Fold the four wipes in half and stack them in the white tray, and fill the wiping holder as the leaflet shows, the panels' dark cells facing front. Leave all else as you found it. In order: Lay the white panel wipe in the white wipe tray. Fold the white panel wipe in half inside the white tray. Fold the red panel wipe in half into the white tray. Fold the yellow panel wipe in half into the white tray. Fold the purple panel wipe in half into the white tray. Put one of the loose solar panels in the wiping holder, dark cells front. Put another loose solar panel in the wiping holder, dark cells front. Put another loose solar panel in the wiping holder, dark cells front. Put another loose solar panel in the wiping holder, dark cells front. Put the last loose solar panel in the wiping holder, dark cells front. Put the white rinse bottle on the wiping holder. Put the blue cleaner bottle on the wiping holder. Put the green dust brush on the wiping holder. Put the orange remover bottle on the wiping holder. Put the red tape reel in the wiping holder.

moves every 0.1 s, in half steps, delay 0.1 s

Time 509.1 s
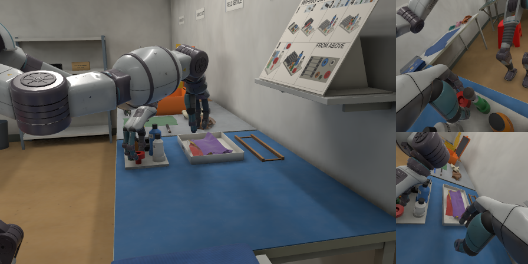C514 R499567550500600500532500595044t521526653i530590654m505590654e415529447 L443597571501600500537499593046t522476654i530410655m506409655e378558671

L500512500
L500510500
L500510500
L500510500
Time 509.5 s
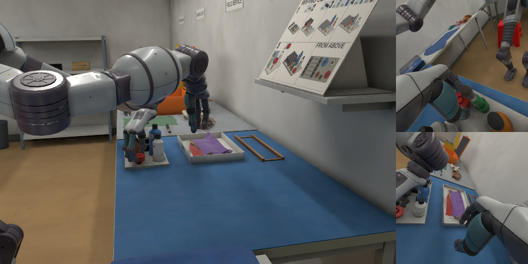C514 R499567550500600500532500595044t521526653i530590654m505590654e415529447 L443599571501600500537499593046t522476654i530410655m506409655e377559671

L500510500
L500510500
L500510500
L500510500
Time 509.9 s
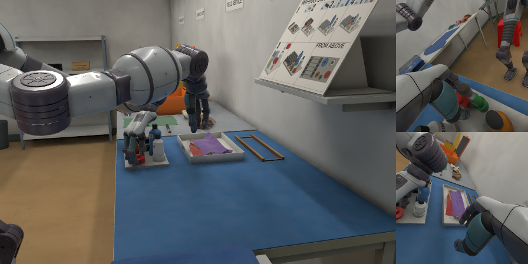C514 R499567550500600500532500595044t521526653i530590654m505590654e415529447 L443601572501600500537499593046t522476654i530410655m506409655e377560670

L500508500
L500506500
hold
hold
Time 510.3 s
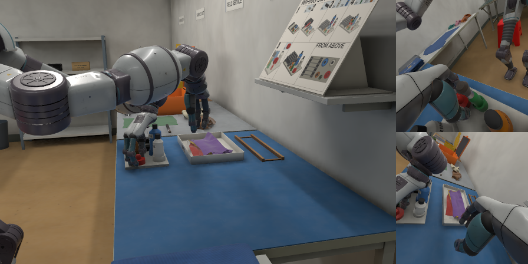C514 R498567550500600500532500595044t521526653i530590654m505590654e415529447 L443602572501600500537499593046t522476654i530410655m506409655e376560670

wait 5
L500502500
L500500500t500499500i500501500m500501500
Lt500501500i500499500m500499500
hold
Lt500501500i500499500m500499500
Lt500501500i500498500m500499500
Lt500503500i500497500m500497500
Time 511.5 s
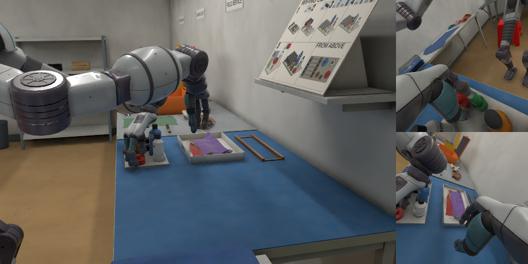C514 R499567550500600500532500595044t521526653i530590654m505590654e415529447 L443602572501600500537499593049t522477654i530409655m506407655e376560670

Lt500506500i500492500m500494500
Li500491500m500494500
hold
Li500499499m500499499
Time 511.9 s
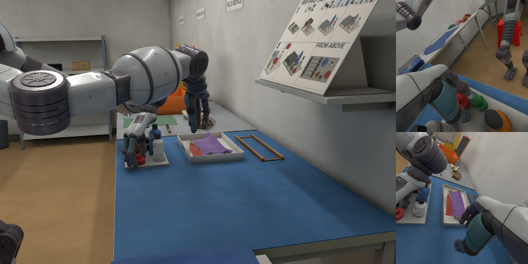C514 R499567550500600500532500595044t521526653i530590654m505590654e415529447 L443602572501600500537499593061t522482654i530401655m506401655e376560670

Li500501500
Li500502500
Lt500500499
hold
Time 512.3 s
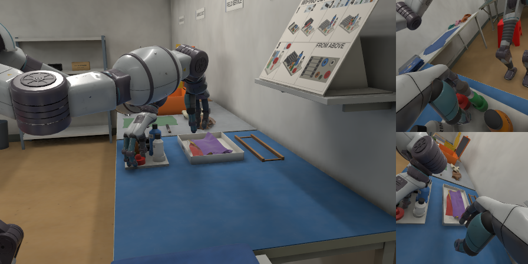C514 R499567550500600500532500595044t521526653i530590654m505590654e415529447 L443602572501600500537499593061t522483653i530402655m506401654e376560670

L500498500
L500496500
L500490500
L500486500
L500480500
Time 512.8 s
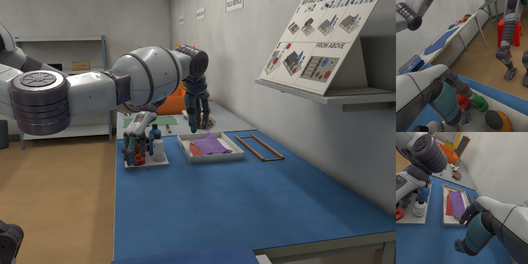C514 R499567550500600500532500595044t521526653i530590654m505590654e415529447 L443600571501600500537499593061t522483653i530402655m506401654e377560670

L500480500
L500478500
L500472500
L500464500
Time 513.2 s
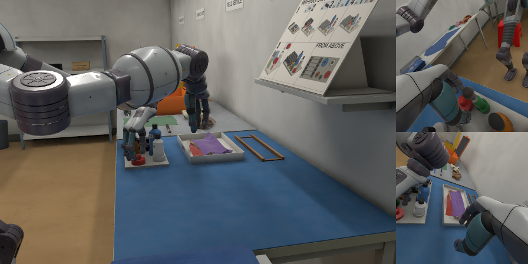C514 R499567550500600500532500595044t521526653i530590654m505590654e415529447 L443596571501600500537499593061t522483653i530402655m506401654e377559671

L500456500
L500448500e512474504
L502442501
L502444501
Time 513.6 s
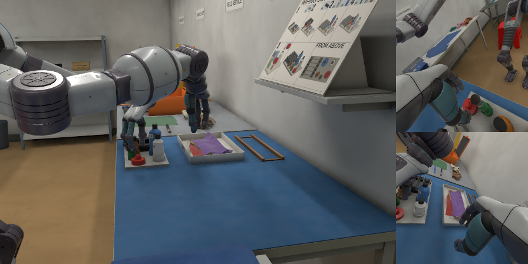C514 R499567550500600500532500595044t521526653i530590654m505590654e415528447 L443584572501600500537499593061t522483653i530402655m506401654e380553672

L500446500
L500444500
L500444500
L500446500
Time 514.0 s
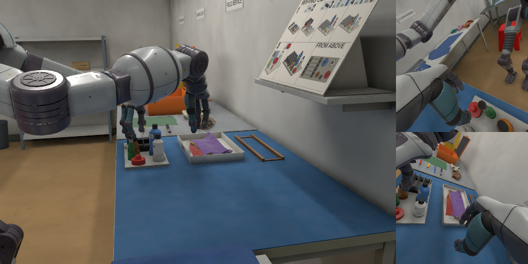C514 R499567550500600500532500595044t521526653i530590654m505590654e415528447 L443574572501600500537499593061t522483653i530402655m506401654e382550672

L500456500
L500468500
L500484500
hold
